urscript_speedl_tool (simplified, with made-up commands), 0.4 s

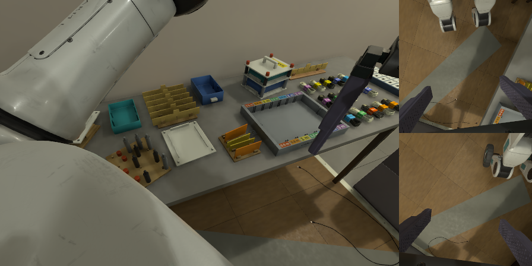R 421 285 -149, 0 100 0, -77 0 64, 128. L 221 198 127, 0 100 0, -77 0 64, 128. Base. Head 40 46. Camera 503, 0 72 70, 100 0 0

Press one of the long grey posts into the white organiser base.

right: speedl(in_tool([0.000, 0.000, 0.000, 0.00, 0.00, 0.00]), a=5)
right: rq_move(0)
left: speedl(in_tool([0.006, 0.069, -0.001, 0.00, 0.00, -0.06]), a=5)
left: rq_move(80)
set_base([0.000, 0.000, 0.000])
set_head([0.00, 0.00])
